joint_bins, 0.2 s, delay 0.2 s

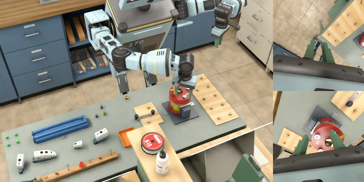R joints 125 3 -89 60 -83 96 -79, 577 7 156, 0 0 -100, -67 -74 0, 60. L joints 144 71 -92 125 -68 105 -96, 368 328 220, 0 0 -100, 47 -88 0, 23. Torso joints 412. Base. Camera 1630 -660 1424, -65 26 -71, 39 92 -2

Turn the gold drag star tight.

128 136 130 150 128 127 118 139 128 128 128 128 128 128 128 53 128 128 128 128
